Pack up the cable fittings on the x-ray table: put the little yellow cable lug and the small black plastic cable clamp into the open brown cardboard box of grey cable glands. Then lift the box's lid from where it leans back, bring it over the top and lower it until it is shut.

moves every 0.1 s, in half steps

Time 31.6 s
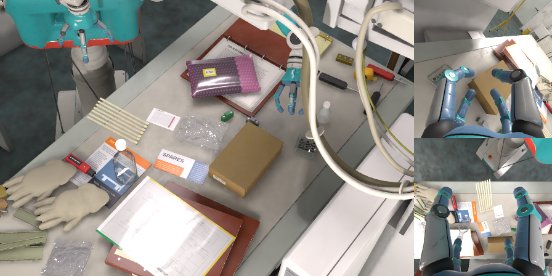C555 R419818558501600501600499509126t500427623i572500623m500572623r428500623e357785590 L569864532487551415479415453045t500529623i529500623m500470623r471500623e538827638

L504470511
L502488504
hold
hold
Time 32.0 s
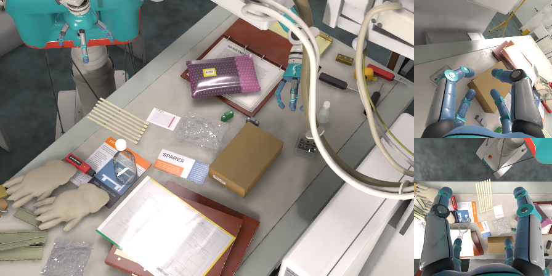C555 R419818558501600501600499509126t500427623i572500623m500572623r428500623e357785590 L570862532487551415479415453045t500529623i529500623m500470623r471500623e537826639

hold
hold
hold
hold
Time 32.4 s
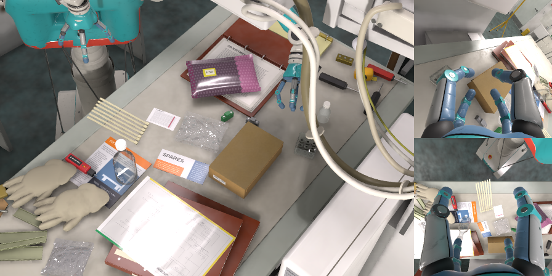C555 R419818558501600501600499509126t500427623i572500623m500572623r428500623e357785590 L570862532487551415479415453045t500529623i529500623m500470623r471500623e537826639

hold
hold
hold
hold
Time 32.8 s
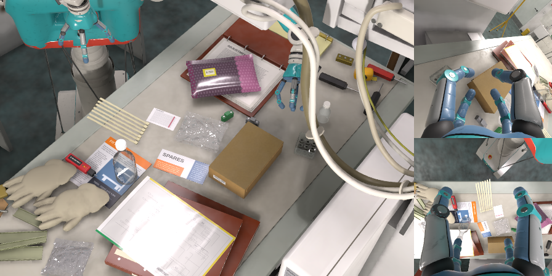C555 R419818558501600501600499509126t500427623i572500623m500572623r428500623e357785590 L570862532487551415479415453045t500529623i529500623m500470623r471500623e538826639

done
